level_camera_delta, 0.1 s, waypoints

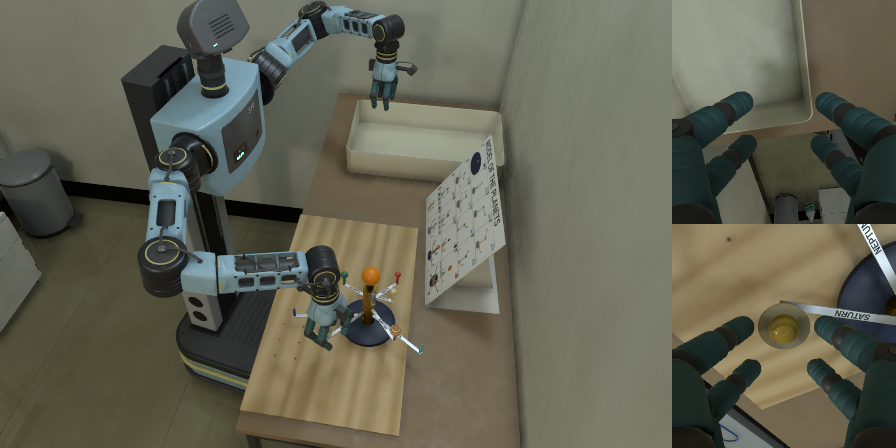R -15 1060 696, 7 100 -5, 65 0 76, 41, tips 19 -28 131, 19 29 131, -19 26 131, -19 -26 131. L 140 903 1416, 0 100 0, -34 0 -94, 43, tips 19 30 131, 19 -29 131, -19 -29 131, -19 29 131. Base. Camera 1175, 0 71 70, 100 0 0

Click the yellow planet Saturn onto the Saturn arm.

R500500500500499500501i500500500m500502500r500499500 L500500500500500500501t500500500i500500501m500500501r500500501 B500501500
